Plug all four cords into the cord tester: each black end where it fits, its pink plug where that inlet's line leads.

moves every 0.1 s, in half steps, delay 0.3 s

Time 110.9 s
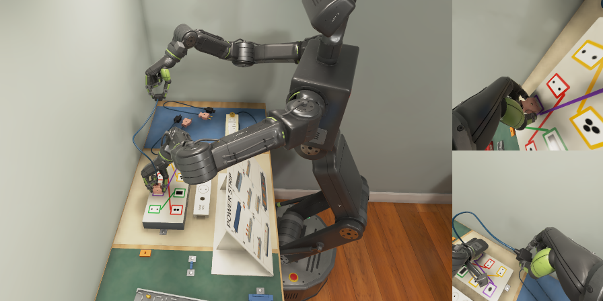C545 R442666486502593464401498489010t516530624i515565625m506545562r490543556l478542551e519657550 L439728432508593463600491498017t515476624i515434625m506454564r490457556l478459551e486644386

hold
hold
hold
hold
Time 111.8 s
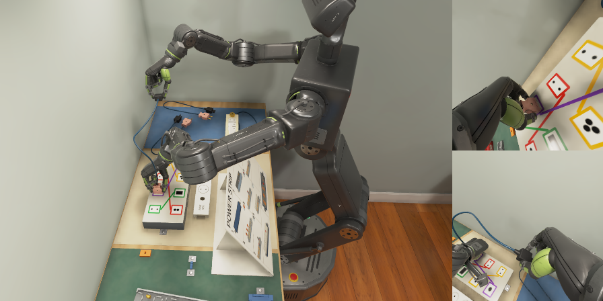C545 R442666486502593464401498489010t515530624i515565625m506545562r490543556l478542551e519657550 L439728432508593463600491498017t515476624i515434625m506454564r490457556l478459551e486644386

hold
hold
hold
hold
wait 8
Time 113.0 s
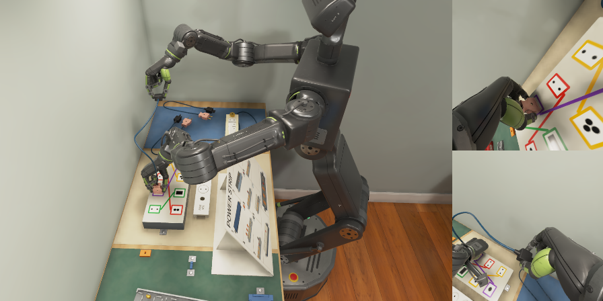C545 R442666486502593464401498489010t514530624i515565625m506545562r490543556l478542551e519657550 L439728432508593463600491498017t515476624i515434625m506454564r490457556l478459551e486644386

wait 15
L502488502
L502486502
L502484502
L502482502
hold
L502496502
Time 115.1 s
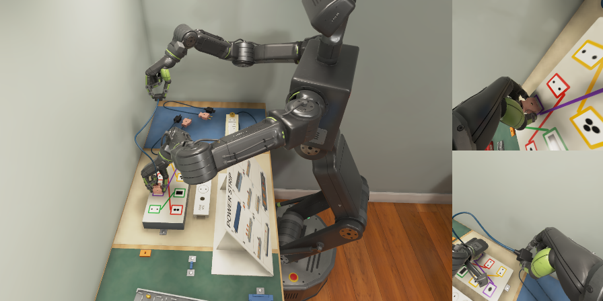C545 R441666486502593464401498489010t514530624i515565625m506545562r490543556l478542551e519657550 L439728432508593463600491498017t515476625i515434625m506454564r490457556l478459551e486644386

hold
hold
hold
hold
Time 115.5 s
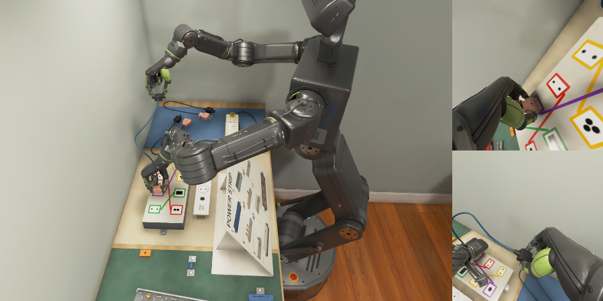C545 R442666486502593464401498489010t514530624i515565625m506545562r490543556l478542551e519657550 L439728432508593463600491498017t515476625i515434625m506454564r490457556l478459551e486645386

hold
hold
hold
hold
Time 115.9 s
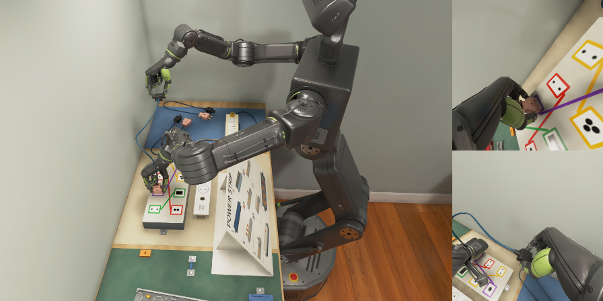C545 R442666486502593464401498489010t514530624i515565625m506545562r490543556l478542551e519657549 L439728432508593463600491498017t515476625i515434625m506454564r490457556l478459551e486645386

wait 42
Rt506537482
hold
hold
hold
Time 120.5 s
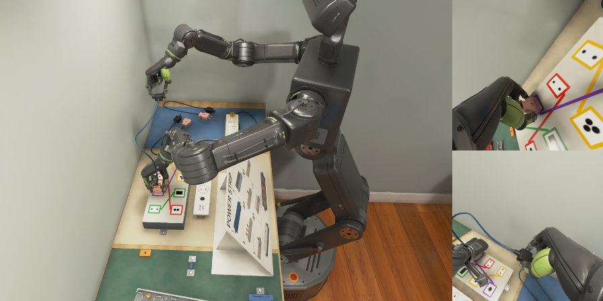C545 R442666486502593464401498489010t514530624i515565625m506545562r490543556l478542551e519657549 L439728432508593463600491498017t515476625i515434625m506454564r490457556l478459551e486645386

hold
hold
hold
hold
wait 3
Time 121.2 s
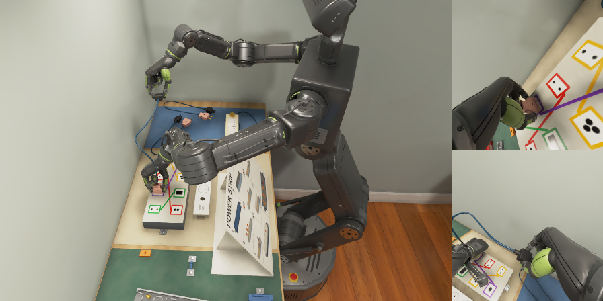C545 R442666486502593464401498489010t514530624i515565625m506545562r490543556l478542551e519657549 L439728432508593463600491498017t515476625i515434625m506454564r490457556l478459551e486645386

hold
Li508541479
L502494502t504460483i506536483m500501500l500500501
Lt502479494i503518495m500502503r500501502
Lt500500499i500496500m500502508r500501505l501502505
L502496504t500507500i499490501m500501505r500502508l501502507
Lt500507500i499488500m500500506r500502508l501502507
L502500500t500507500m500500505r500501506
Lt500503500i500497500m500500508
Lt500501500i500501500m500500507r500500501
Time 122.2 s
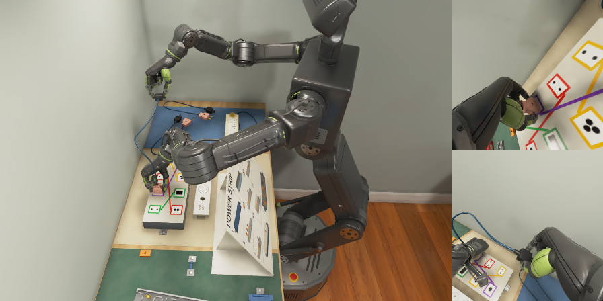C545 R442666486502593464401498489010t515530624i515565625m506545562r490543556l478542551e519657549 L439727432507593463600492498021t515479624i516430625m506456568r490458561l479460555e486645386

Lt500499500m500500506
hold
Lt500499500
hold
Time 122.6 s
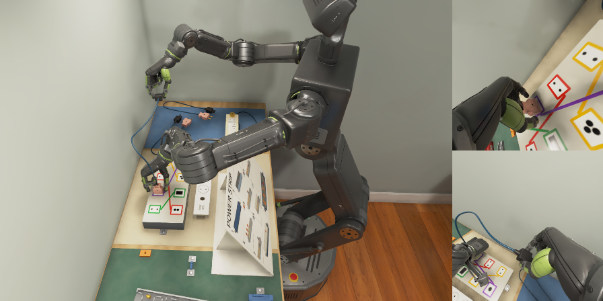C545 R442666486502593464401498489010t515530624i515565625m506545562r490543556l478542551e519657549 L439727432507593463600491498030t515485624i515422625m506457574r490459567l479461559e486644386

L506490506r499501499
L511474515
L516452527502500500500
L524432537m500500498
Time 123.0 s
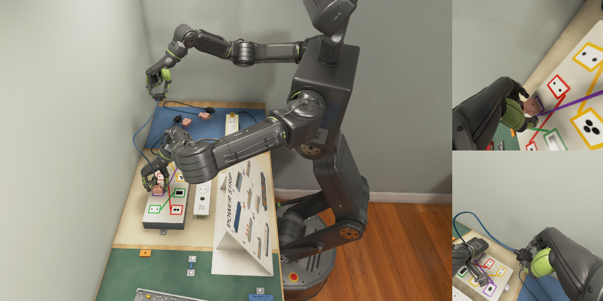C545 R442666486502593464401498489010t515530624i515565625m506545562r490543556l478542551e519657549 L439727433507593463600492498029t515484624i515423625m506457576r490459567l479461559e486644386

L536414538502498500500e498464504
L548400537504498500500e502458500
R502498502 L560394524508500500500m500500498r501499500e513458483
R500500500e498490500 L570396504510500499500m500500498
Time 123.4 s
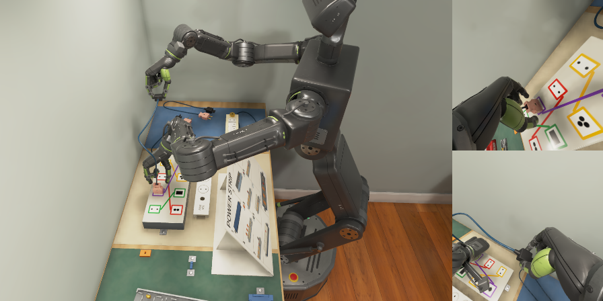C545 R442666486502593464401498489010t515530624i515565625m506545562r490543556l478542551e519657549 L442719437507593464600491498029t515484624i515423625m506456578r489460566l479461559e486641386

R492506493496500500500e498488500 L573400478510498499500m500500498
R479520487492502498500e496492492 L571406454510498497500
R489536479480504497500e504514504 L560408436510498497500
R514552469464506496500e519556519 L548414425508498498500
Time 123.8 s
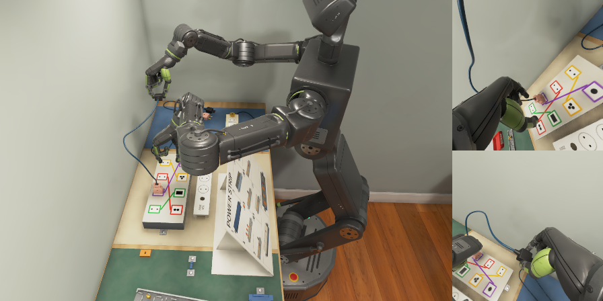C545 R441666486502593464401498489010t515530624i515565625m506545562r490543556l478542551e519656550 L454697442507595469600492498029t515484624i515423625m506456575r490460566l479461559e489633382

R542572467454508497500e540600530 L536422426
R562588470452508497500 L522432435502500500500
R569600474456508497500 L511446447502500500500
R563608476464506498500 L505458458
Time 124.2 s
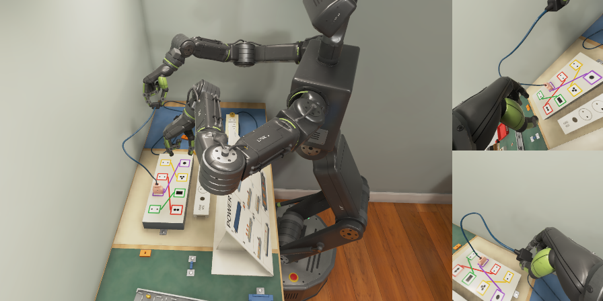C545 R440674481503587450400498491010t515530624i515565625m506545562r490543556l478542551e520660551 L466679430508597476600492499029t515484624i515423625m506456574r491460566l479461559e503630366

R553610481474504500500 L502470470
R541610487482504499500 L501480480
R530600492488502499500 L501488490
R522584495
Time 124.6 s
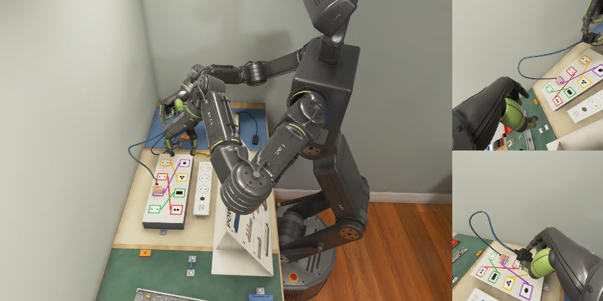C545 R453694473501567425400498498010t515530624i515565625m506545562r490543556l478542551e535686556 L469667418508597478600492499029t515484624i515423625m506456574r491460566l479461559e515634357

R514562499498500500500
R508542500e510508497
R506524500
hold
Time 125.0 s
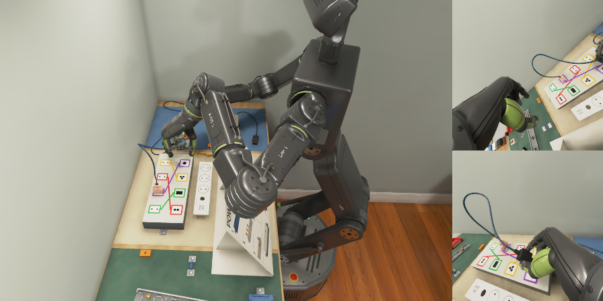C545 R460715471500559419400499500010t515530624i515565625m506545562r490543556l478542551e546699554 L469664415508597478600491499029t515484624i515423625m506456574r491460566l479461559e516634356

hold
hold
hold
hold
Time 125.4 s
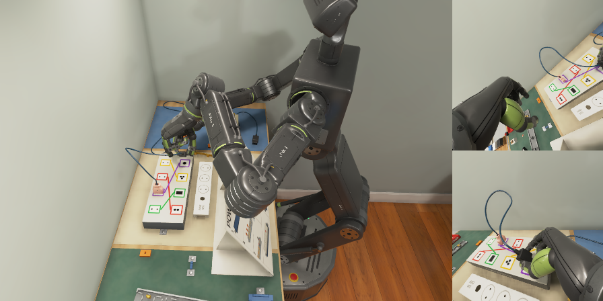C545 R461722470500559419400499500010t515530624i515565625m506545562r490543556l478542551e548701554 L469664415508597478600491499029t515484624i515423625m506456574r491460566l479461559e516634356

hold
R500496500
hold
hold
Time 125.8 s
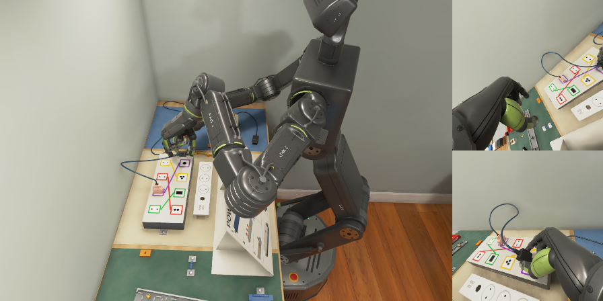C545 R461721470500559419400499500010t515530624i515565625m506545562r490543556l478542551e548701554 L469664415508597478600491499029t515484624i515423625m506456574r491460566l479461559e516634356

hold
hold
hold
hold
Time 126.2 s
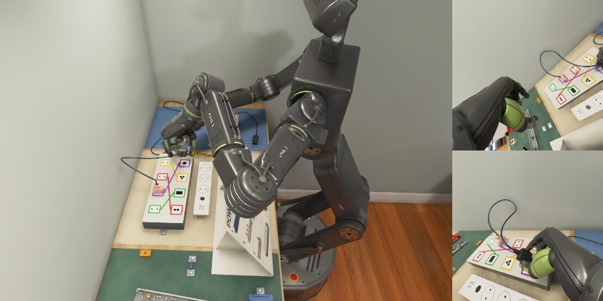C545 R460721470500559419400499500010t515530624i515565625m506545562r490543556l478542551e548700553 L469664415508597478600491499029t515484624i515423625m506456574r491460566l479461559e516634356

hold
Rt504537482i508461480
hold
hold
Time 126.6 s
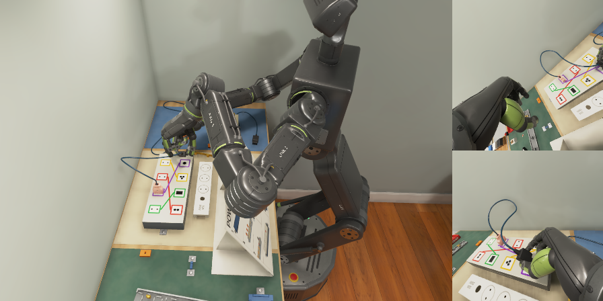C545 R460721470500559419400499500010t515530624i515565625m506545562r490543556l478542551e548700553 L469664415508597478600491499029t515484624i515423625m506456574r491459566l479461559e516634356

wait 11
Rt503537482
hold
hold
hold
hold
hold
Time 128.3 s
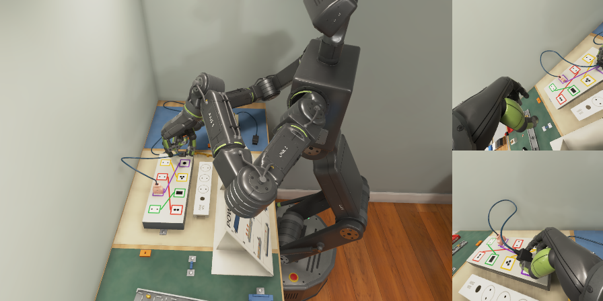C545 R460721470500559419400499500010t514530624i515565625m506545562r490543556l478542551e548700553 L469664415508597478600491499029t515484624i515423625m506456574r491460566l479461559e516634356

hold
hold
hold
hold
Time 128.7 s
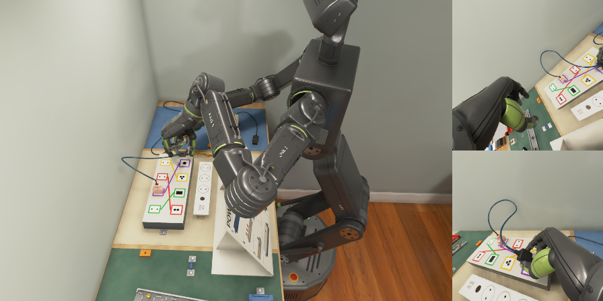C545 R460721470500559419400499500010t513531624i515565625m506545562r490543556l478542551e548700553 L469664415508597478600491499029t515484624i515423625m506456574r491460566l479461559e516634356

hold
hold
hold
hold
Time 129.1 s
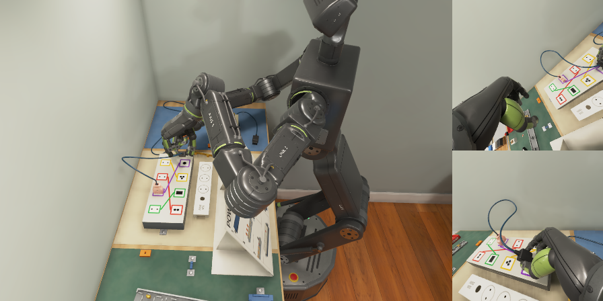C545 R460721470500559419400499500010t513531624i515565625m506545562r490543556l478542551e548700553 L469664415508597478600491499029t515484624i515423625m506456574r491460566l479461559e516634356

hold
hold
hold
hold
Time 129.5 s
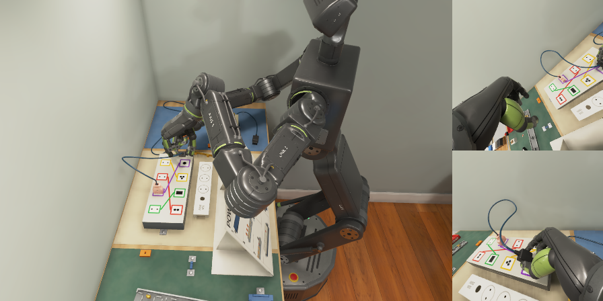C545 R460721470500559419400499500009t513531624i515565625m506545562r490543556l478542551e548700553 L469664415508597478600491499029t515484624i515423625m506456574r491460566l479461559e516634356

hold
Rt507537482
hold
hold
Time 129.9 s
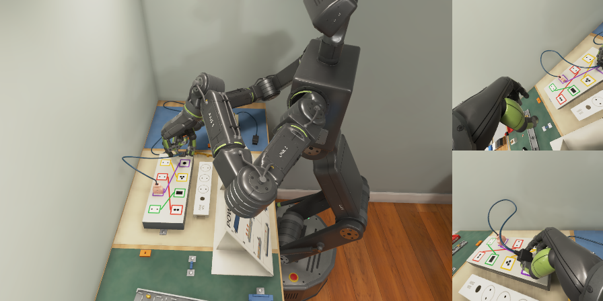C545 R460721470500559419400499500009t512531624i515565625m506545562r490543556l478542551e548700553 L469664415508597478600491499029t515484624i515423625m506456574r491460566l479461559e516634356

hold
hold
hold
hold
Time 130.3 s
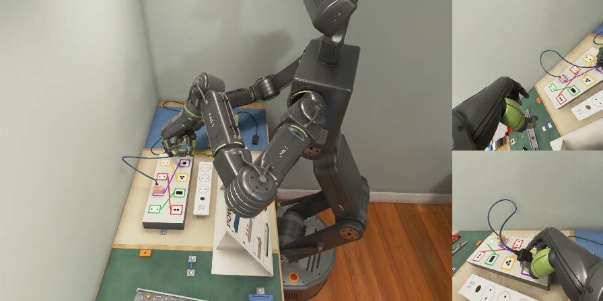C545 R460721470500559419400499500010t513531624i515565625m506545562r490543556l478542551e548700553 L469664415508597478600491499029t515484624i515423625m506456574r491460566l479461559e516634356

hold
hold
hold
hold
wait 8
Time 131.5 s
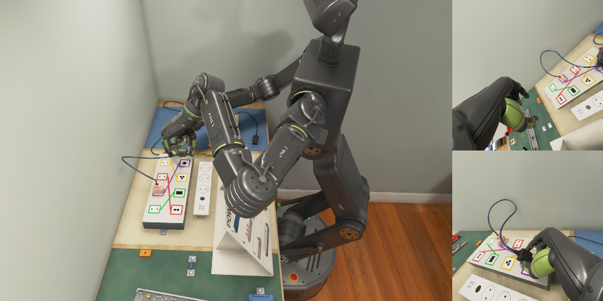C545 R460721470500559419400499500010t514531624i515565625m506545562r490543556l478542551e548700553 L469664415508597478600491499029t515484624i515423625m506456574r491459566l479461559e516634356

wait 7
R504502496
R506508492500502498500
R507514486500504496500t507537482
R509516483500506494500
R507514486
R505510490500502498500
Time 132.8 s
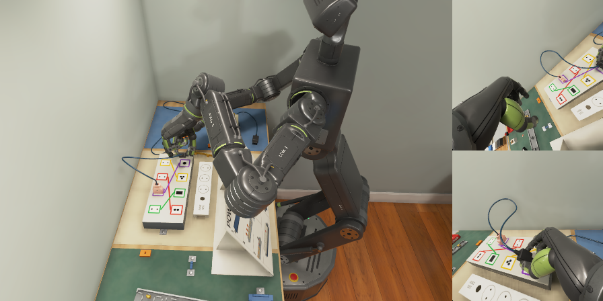C545 R461722469500559419400500500010t514531624i515565625m506545562r490543556l478542551e548701553 L469664415508597478600491499029t515484624i515423625m506456574r491460566l479461559e516634356

R504504496500502498500
hold
hold
hold
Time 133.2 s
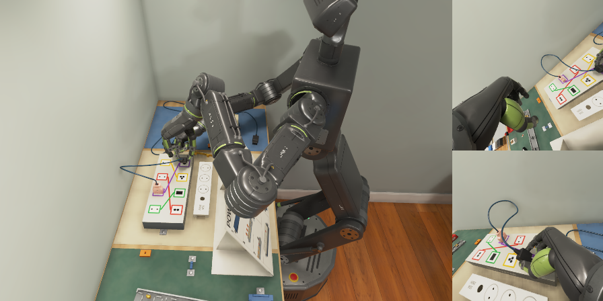C545 R462725466499559419400503503010t516530624i515565625m506545562r490543556l478542551e549703549 L469664415508597478600491499029t515484624i515423625m506456574r491460566l479461559e516634356

hold
hold
Rt503538481
hold
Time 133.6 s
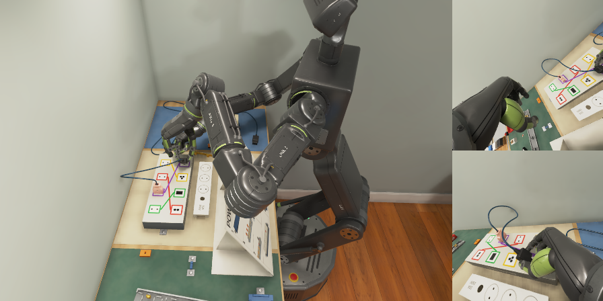C545 R462726466499559419400504504010t517530624i515565625m506545562r490543556l478542551e549703549 L469664415508597478600491499029t515484624i515423625m506456574r491459566l479461559e516634356

hold
hold
Rt502537482
hold
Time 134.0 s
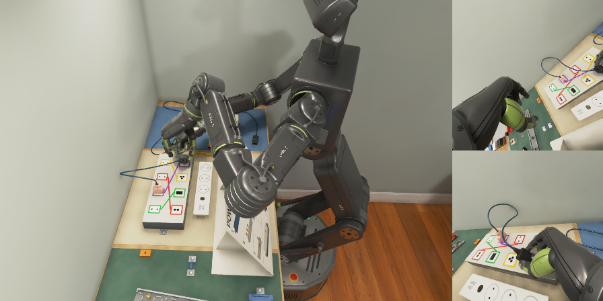C545 R462726466499559419400504504010t517530624i515565625m506545562r490543556l478542551e549703549 L469664415508597478600491499029t515484624i515423625m506456574r491460566l479461559e516634356

hold
hold
hold
hold
hold
